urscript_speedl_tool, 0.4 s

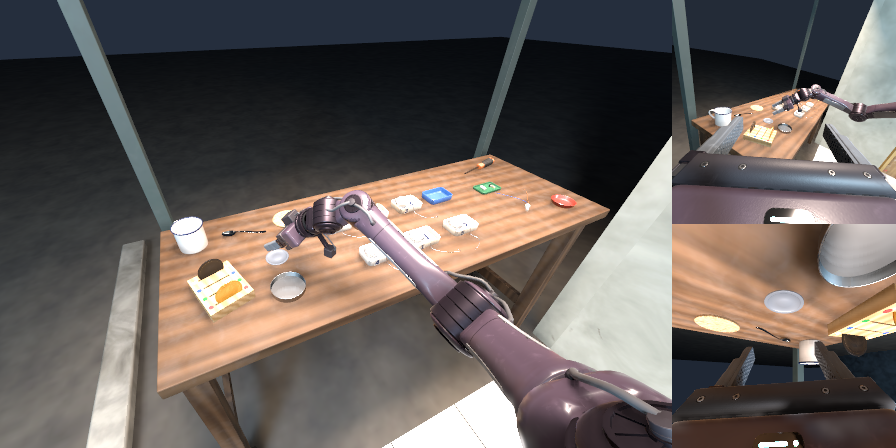R -153 504 617, -65 63 42, -48 9 -87, 82. L -477 276 156, 61 7 79, 79 -13 -59, 110. Camera 597, 0 60 80, 100 0 0

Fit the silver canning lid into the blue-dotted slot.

speedl(in_tool([0.033, 0.008, 0.068, 0.04, 0.05, 0.30]), a=5) # right
rq_move(65) # right
speedl(in_tool([0.000, 0.000, 0.000, 0.00, 0.00, 0.00]), a=5) # left
rq_move(0) # left
